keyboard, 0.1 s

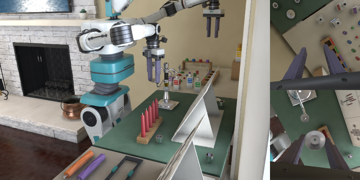R 81 416 1324, 0 100 -1, 55 -1 -84, 54. L 495 266 1734, 0 100 0, -65 0 76, 46. Base. Camera 1426, -2 34 94, 100 5 0

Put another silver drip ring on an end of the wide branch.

R> a2 r2 w11 x6
